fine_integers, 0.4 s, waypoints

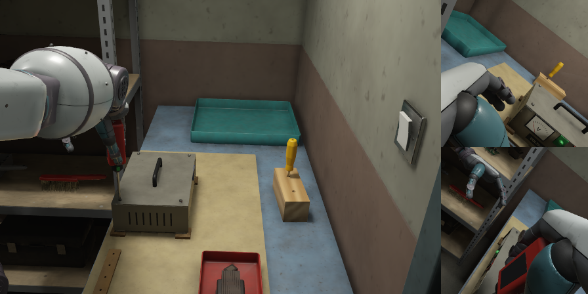R 389 -274 1047, 5 2 -100, 50 87 4, 34, tips 10 29 151, 34 80 154, 10 87 155. L 416 43 932, 9 -92 -39, -100 -9 0, 105, tips 22 5 153, 30 -121 155, 6 -121 154. Base. Camera 76 -1203 1549, 50 74 -45, 84 -54 3
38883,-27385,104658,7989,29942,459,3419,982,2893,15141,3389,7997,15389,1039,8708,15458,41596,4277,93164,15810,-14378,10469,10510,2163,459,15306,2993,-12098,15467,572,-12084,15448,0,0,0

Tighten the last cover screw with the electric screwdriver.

38862,-27573,103958,4771,30695,501,1993,2423,6229,14288,3169,6696,14996,796,6639,14762,41674,4224,93132,15818,-14375,10460,10471,2149,455,15317,2992,-12094,15469,572,-12099,15449,6,6,1
